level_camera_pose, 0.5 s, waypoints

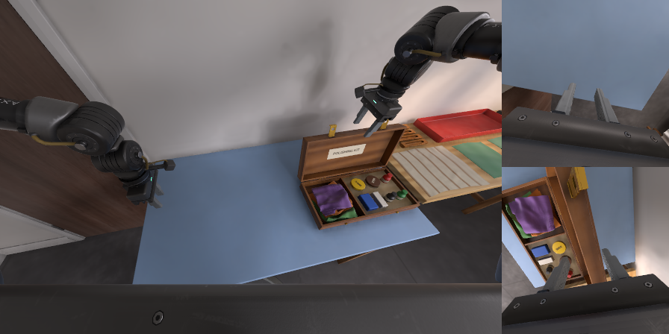R 408 388 493, -2 100 7, -17 -7 98, 61. L -302 495 259, 0 100 0, 20 0 -98, 36. Base. Head 0 52. Camera 647, 0 78 62, 100 0 0
R602597373498600507483493598061 L424624315500600500520500402036 B500500500 E500500

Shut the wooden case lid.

R602609377498600508480491598061
